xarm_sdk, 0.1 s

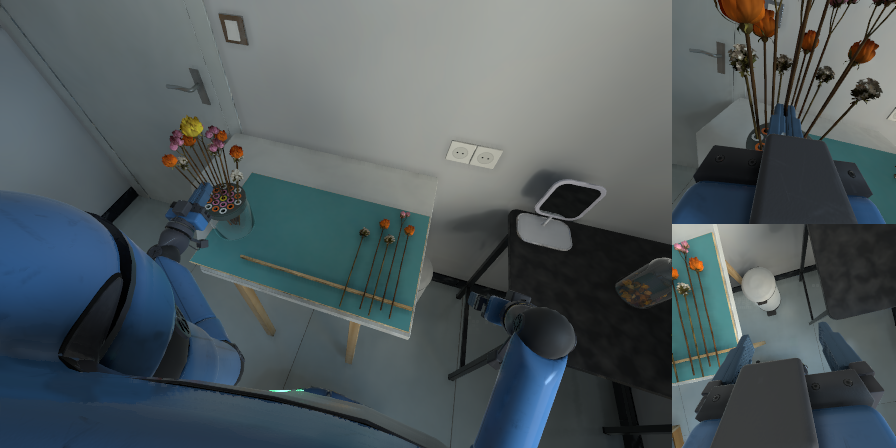R 459 -220 179, 53 0 -85, 0 -100 0, 94. L 492 582 217, 99 13 8, 13 -99 5, 4. Base. Head 22 54. Camera 98 28 833, 54 22 -81, 37 -93 0
right.set_servo_cartesian([459.0, -219.9, 179.0, 179.8, -32.1, -0.2])
right.set_gripper_position(850)
left.set_servo_cartesian([491.9, 581.6, 217.1, 32.8, -84.5, 154.7])
left.set_gripper_position(34)
base.move(0.0, 0.0, 0.0)
head.move(21.9, 54.0)

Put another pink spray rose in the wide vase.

right.set_servo_cartesian([459.1, -220.1, 178.9, 179.8, -32.1, -0.2])
left.set_servo_cartesian([492.4, 580.7, 206.9, 37.0, -84.8, 150.5])
left.set_gripper_position(0)
base.move(-0.2, 0.0, 0.0)
